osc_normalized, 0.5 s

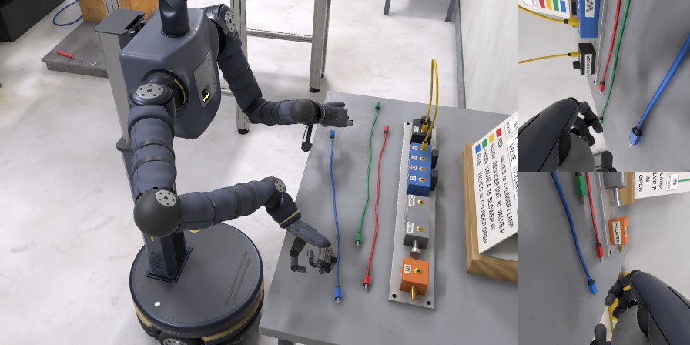R 508 -387 53, 14 -67 -73, 98 21 0, 16, tips 17 25 106, 17 69 108, 6 43 74, -10 40 66, -21 39 59. L 457 219 56, -14 75 -64, -98 -18 0, 15, tips 17 -26 106, 17 -69 107, 6 -43 74, -10 -40 66, -21 -40 59. Base. Camera 596 -1118 1057, -21 71 -68, 96 27 -1

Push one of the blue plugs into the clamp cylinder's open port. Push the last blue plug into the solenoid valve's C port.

[0.382, -0.029, 0.002, 0.079, 0.013, -0.057, 0.67, 0.000, 0.000, 0.000, 0.000, 0.000, 0.000, 0.000, 0.000, 0.000, 0.000, 0.000, 0.000, 0.000, 0.000, 0.000, -0.008, -0.010, 0.009, 0.000, 0.000, 0.000, 0.68, 0.000, 0.000, 0.000, 0.000, 0.000, 0.000, 0.000, 0.000, 0.000, 0.000, 0.000, 0.000, 0.000, 0.000, 0.000, 0.000, 0.000, 0.000]
